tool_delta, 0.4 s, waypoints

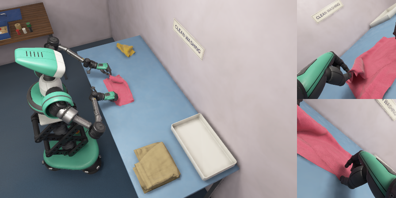R -254 1497 1219, 34 93 16, 84 -38 39, 16, tips 15 26 124, 15 70 125, 6 43 74, -10 40 66, -22 39 59. L -314 1432 1455, 50 87 0, -87 50 0, 0, tips 16 -39 124, 17 -53 125, 6 -45 63, -10 -43 56, -22 -41 51. Base. Camera 2320, 2 77 63, 100 -2 0

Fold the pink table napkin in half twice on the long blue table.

R483501502500500500502t499497500i500500500m500500500r500500500l500500500 L500500500t504468483i507530482m500500500r500500500l500500500 B500500500
